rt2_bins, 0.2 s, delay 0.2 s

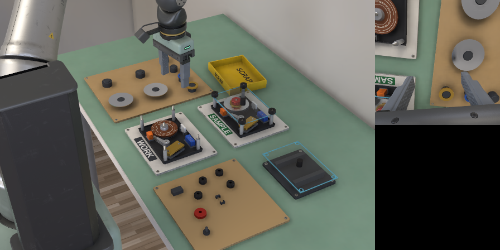R 344 -438 886, 0 -1 -100, 98 20 0, 73. Base. Camera -770 95 1657, 71 -36 -60, -46 -89 -2

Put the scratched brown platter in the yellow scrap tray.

0 96 153 125 128 128 128 86 128 128 128
